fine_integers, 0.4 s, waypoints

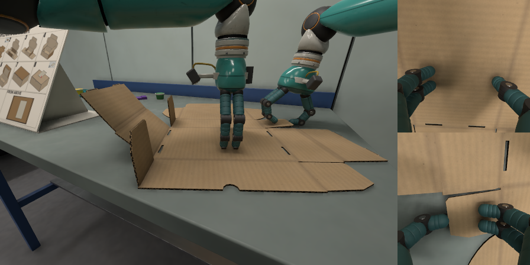R 637 -194 4, -1 19 -98, -2 98 19, 36, tips 0 -27 129, 12 26 131, -12 26 131. L 531 -34 19, -1 -1 -100, 100 3 -1, 80, tips 0 49 145, 12 -48 146, -12 -48 147. Base. Head 4 22. Camera 195 6 152, 92 6 -38, 6 -100 0
63653,-19362,428,259,-31146,-2973,3589,0,-2715,12919,1151,2578,13057,-1151,2590,13068,53088,-3433,1879,-21867,-22540,226,8021,0,4930,14536,1152,-4807,14648,-1152,-4795,14659,0,0,0,619,3871

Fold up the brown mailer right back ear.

63764,-18576,2359,232,-30841,-4960,3573,0,-2727,12948,1151,2605,13068,-1152,2617,13078,53097,-3447,402,-21884,-22577,244,7918,0,4959,14610,1151,-4658,14748,-1152,-4657,14716,-1,6,2,604,3845
